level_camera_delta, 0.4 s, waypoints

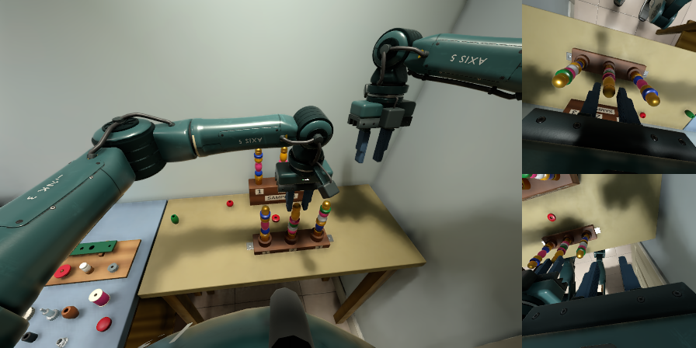R 249 268 372, 2 98 -20, 99 0 11, 33. L 89 376 319, 0 100 0, -99 0 -11, 28. Base. Camera 1330, 0 65 76, 100 0 0

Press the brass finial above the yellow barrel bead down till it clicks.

R500500499500500500500 L500480499500500499500 B500500500
